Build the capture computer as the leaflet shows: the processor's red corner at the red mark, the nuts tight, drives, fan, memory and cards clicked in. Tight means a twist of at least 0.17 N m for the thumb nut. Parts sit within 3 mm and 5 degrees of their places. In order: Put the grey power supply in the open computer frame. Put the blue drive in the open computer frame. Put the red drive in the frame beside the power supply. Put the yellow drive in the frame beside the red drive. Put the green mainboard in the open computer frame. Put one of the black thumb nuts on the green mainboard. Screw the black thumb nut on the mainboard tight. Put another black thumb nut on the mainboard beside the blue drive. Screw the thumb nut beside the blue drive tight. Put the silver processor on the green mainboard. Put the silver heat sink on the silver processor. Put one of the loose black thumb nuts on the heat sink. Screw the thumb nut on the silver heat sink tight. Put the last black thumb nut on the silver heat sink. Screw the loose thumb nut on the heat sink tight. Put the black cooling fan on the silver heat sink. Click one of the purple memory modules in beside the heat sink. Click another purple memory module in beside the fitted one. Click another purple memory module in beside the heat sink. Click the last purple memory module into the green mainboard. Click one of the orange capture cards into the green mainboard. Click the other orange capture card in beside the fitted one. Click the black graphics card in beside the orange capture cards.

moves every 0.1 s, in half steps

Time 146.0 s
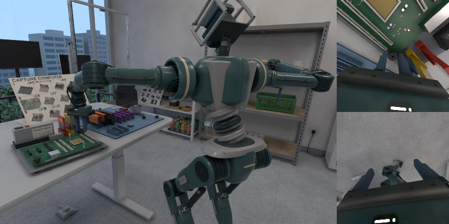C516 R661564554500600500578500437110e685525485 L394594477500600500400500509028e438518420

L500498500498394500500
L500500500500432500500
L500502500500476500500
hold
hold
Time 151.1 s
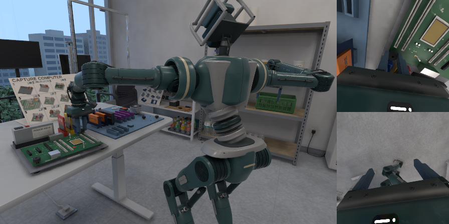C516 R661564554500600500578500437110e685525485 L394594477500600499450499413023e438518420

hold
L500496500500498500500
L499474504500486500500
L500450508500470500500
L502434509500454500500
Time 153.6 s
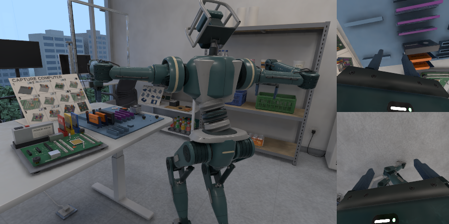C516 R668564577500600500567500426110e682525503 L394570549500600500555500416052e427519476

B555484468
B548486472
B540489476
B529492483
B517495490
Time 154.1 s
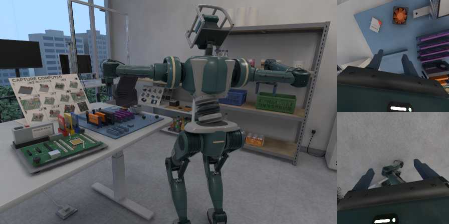C516 R674564590500600500560500420110e681525517 L398571587500600500547500412052e425520515

hold
hold
hold
hold
hold
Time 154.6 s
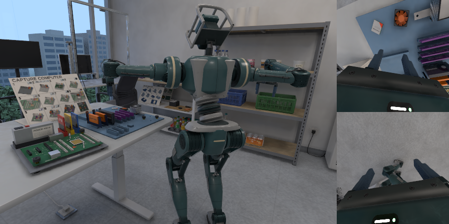C516 R674564590500600500560500420110e681525517 L399570587500600500547500412052e425519517

hold
L501514513500464500500
L502528527500428500500
L501530529500414500500
L500524525500412500500
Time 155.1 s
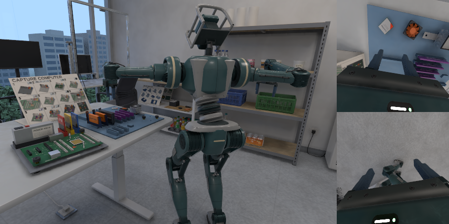C516 R674564590500600500560500420110e681525517 L399575592500600500580500439052e424523521

L501520523500414498500
L501522521500414498500
L500520518500414500500
L500520518500412500500
L502518519500414500500
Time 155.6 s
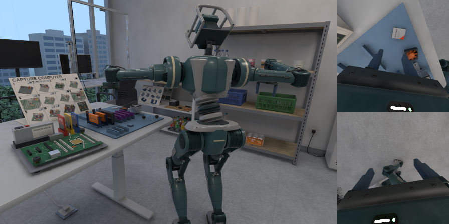C516 R674564590500600500560500420110e681525517 L399581598500600500597500525052e424528526

L500518518500414500500
L500518518500412500500
L502520519500412500500
L501520521500414498500
L499520520500414498500
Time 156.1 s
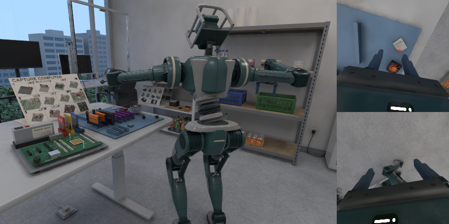C516 R675564590500600500560500420110e681525517 L399586603500600500547500588052e424533532

L501522521500412500500
L503524523500416500500e503514523
L500526525500422500500e504516526
L500524525500432500500e504516526
L500516516500458500500
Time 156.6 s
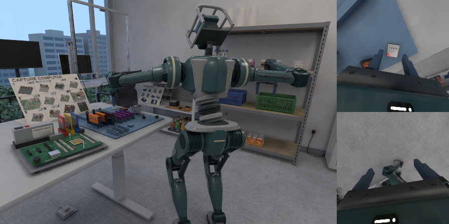C516 R674564590500600500560500420110e681525517 L399593609500600500481500598052e425538538

L501504506500486500500
hold
hold
hold
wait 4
L499516496
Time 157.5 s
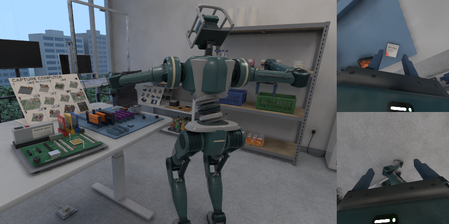C516 R675564590500600500560500420110e681525517 L399593610500600500475500597052e425539539

L499532494498500500500
L499534496
L500528498
L500514500500500502500
L500504500
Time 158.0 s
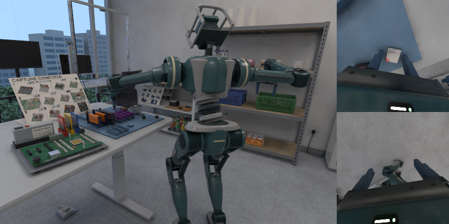C516 R674564590500600500560500420110e681525517 L399600609500600499475501597052e426541539

hold
hold
hold
L500500500500500500460
L500500500500500500460
L500500500500500500460
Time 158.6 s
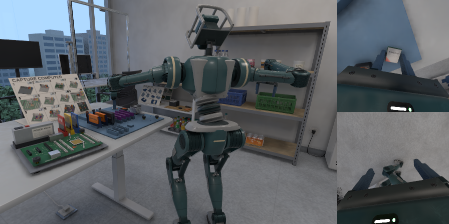C516 R674564590500600500560500420110e681525517 L399600609499600499475501597037e426541539

L500500500500500500460
hold
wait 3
L500482500
L500460498
L500442492500502500500
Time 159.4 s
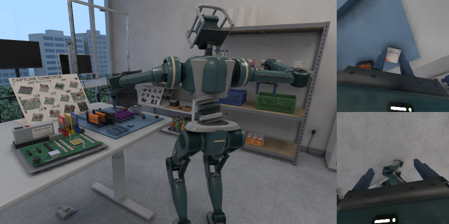C516 R674564590500600500560500420110e681525517 L399596609499600499475501597036e425539539

L502434484500508500500
L505436470500518498500
L505442460500526498500
L504450456500532498500
L506458456500534500500
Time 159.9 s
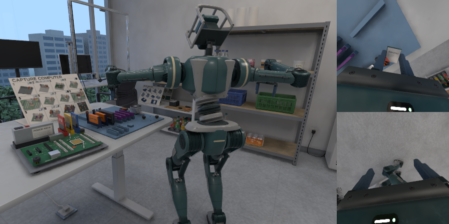C516 R674564590500600500560500420110e681525517 L400580600500600500494500600036e424531529

L506462456500532500500
L506462458500530498500
L505466462500524498500
L505474470500516500500
L502486482
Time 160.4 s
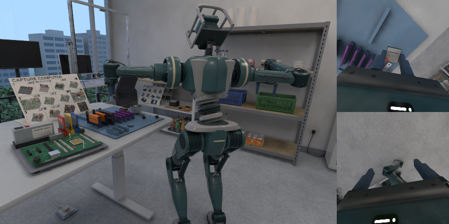C516 R674564590500600500560500420110e681525517 L402570589500600500519500598036e425520518

hold
L500500500
hold
B499500501
B496502510
B491504527
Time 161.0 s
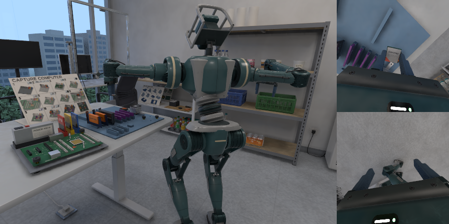C516 R674564591500600500561500421110e681525518 L401570586500600500518500598036e425520515

B485506544
B480508556
B479509559
L500500500 B481508555
B485506543
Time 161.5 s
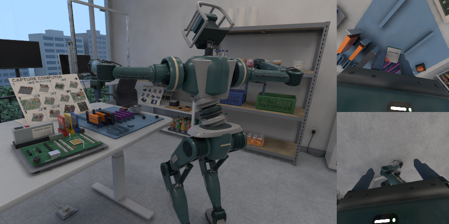C516 R660563600500600500574500433110e680525532 L392570548500600500500500600036e429520478

B492503525
B497502511
B499505515
B498511531
B495516548
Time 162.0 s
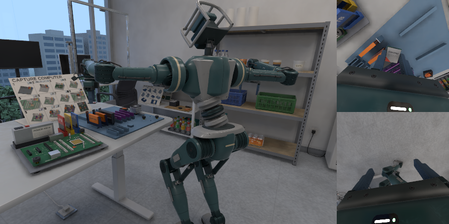C516 R649564607500600500581500441110e676525539 L389569525500600500489500599036e432520463

B494520557
B493521559
B494519555
B495514542
B498508524
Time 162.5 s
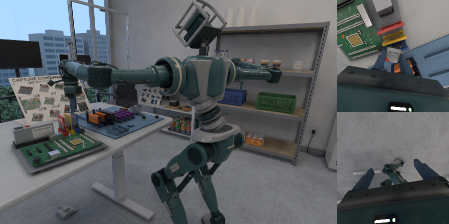C516 R622563615500600500591500459110e663525555 L383570482500600501469499595036e438520431

hold
hold
hold
hold
hold
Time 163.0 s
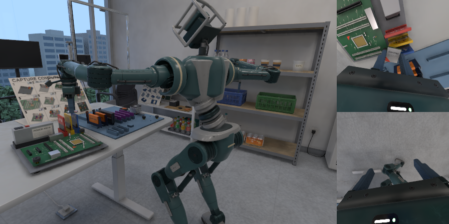C516 R620564616500600500592500460110e662525555 L384570480500600500468500595036e439520429

L514496477500520500500
L528492453500540500500
L531494446500552500500
L528504449500556500500
L526518453500558500500
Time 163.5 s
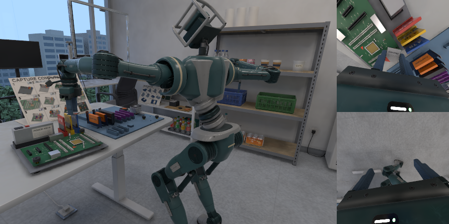C516 R620564616500600500592500460110e662525555 L389569469500600500504500600036e448509422

L525532455500560500500
L525548455500558500500
L525560455500556500500
L525562455498550500500
L524558458498542500500
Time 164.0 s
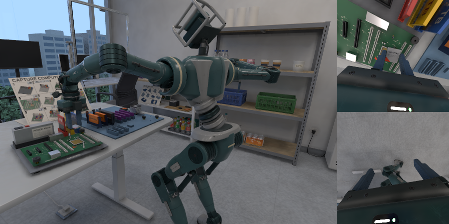C516 R620564616500600500592500460110e662525555 L396581458500600500550500586036e455503417

L520548468500530500500
L514534475500518500500
L508518485500510500500
hold
hold
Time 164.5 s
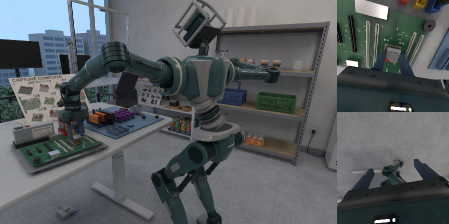C516 R620564616500600500592500460110e662525555 L400591451500600500567500574036e457502416

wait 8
L500500502
hold
hold
hold
hold
hold
hold
L500500498
L501504494
L502506492
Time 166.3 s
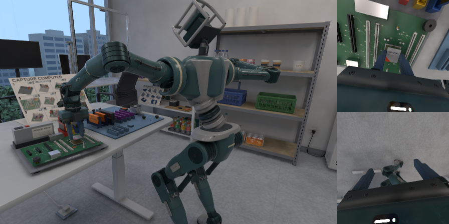C516 R620564616500600500592500460110e662525555 L400591450500600500567500574036e457502416

L502508492498498500500
L501508494
L500510498
L500510500
L500512500
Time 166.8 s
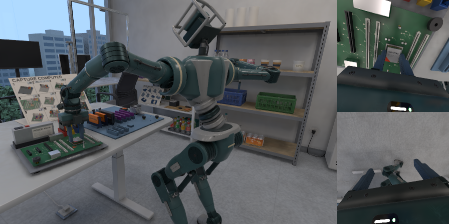C516 R620564616500600500592500460110e662525555 L400594450500600499567500575036e456502417

L500510498
L500508498
L500504500500500502500
hold
hold
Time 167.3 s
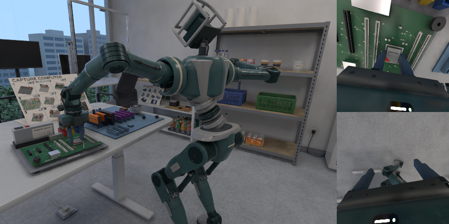C516 R620564616500600500592500460110e662525555 L400595449500600499567501575036e456503417

L500502500500500500510
L500500500
hold
L500496502
L501474504
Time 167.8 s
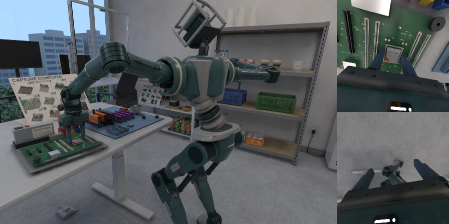C516 R620564616500600500592500460110e662525555 L400595450500600499567501575046e456503417

L504452511
L510448527
L518458545
L526468572500498500500e493508503
L533472596
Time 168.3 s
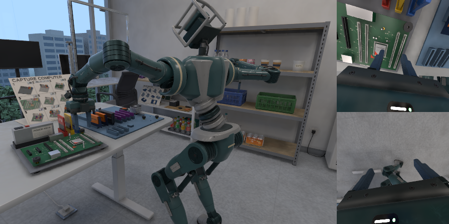C516 R620564616500600500592500460110e662525555 L405582463499600499566501575046e458501416

L538472610500498500500
L541472612500496498500
L541474614500496498500
L539478614500496500500
L540488616
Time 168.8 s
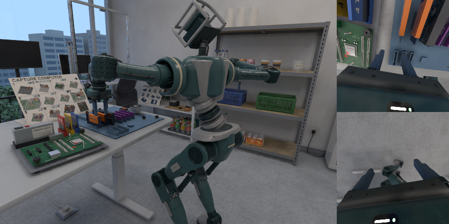C516 R620564616500600500592500460110e662525556 L416575494499600499563502577046e445512424

L540496616502496499500
L540500616502494499500e431608593
L542502619e438600615
L542504619500496500500e449584628
L542504619500496500500e461560631
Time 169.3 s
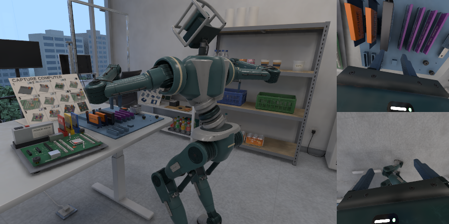C516 R620564616500600500592500460110e662525555 L427576526500600499560501580046e427538451

L542506619502496499500e469520622
L542506619e475490613
L541508614500498500500e484480613
L540510610500496500500e496488614
L536510601e507500602
